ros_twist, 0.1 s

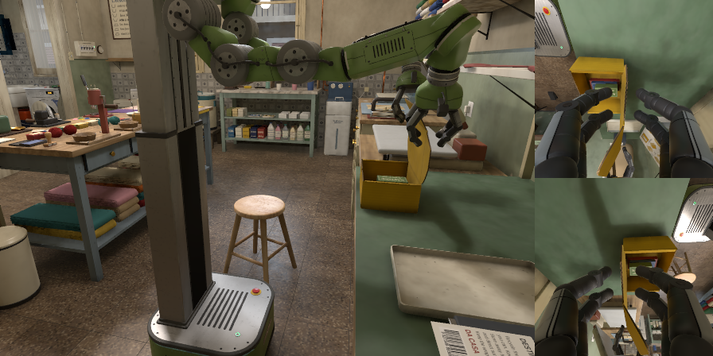R 683 -197 1043, 4 41 -91, -100 4 -3, 32, tips 18 -24 146, 18 24 146, -18 24 146, -18 -24 146. L 685 110 1044, 5 -41 -91, 100 4 3, 32, tips 19 24 147, 18 -24 147, -18 -24 146, -18 24 147. Base. Camera 494 -1072 1218, -23 92 -33, 97 24 0

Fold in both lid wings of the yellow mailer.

right_twist: {linear: {x: 0.007, y: 0.005, z: -0.037}, angular: {x: 0.00, y: 0.00, z: 0.00}}
right_gripper: {position: 0.032}
right_thumb: {thumb_x: 0.000, thumb_y: 0.000, thumb_z: 0.000}
right_index: {index_x: 0.000, index_y: 0.000, index_z: 0.000}
right_middle: {middle_x: 0.000, middle_y: 0.000, middle_z: 0.000}
right_ring: {ring_x: 0.000, ring_y: 0.000, ring_z: 0.000}
left_twist: {linear: {x: 0.001, y: -0.006, z: -0.047}, angular: {x: 0.00, y: 0.00, z: 0.00}}
left_gripper: {position: 0.032}
left_thumb: {thumb_x: 0.000, thumb_y: 0.000, thumb_z: 0.000}
left_index: {index_x: 0.000, index_y: 0.000, index_z: 0.000}
left_middle: {middle_x: 0.000, middle_y: 0.000, middle_z: 0.000}
left_ring: {ring_x: 0.000, ring_y: 0.000, ring_z: 0.000}
cmd_vel: {linear: {x: 0.000, y: 0.000}, angular: {z: 0.00}}
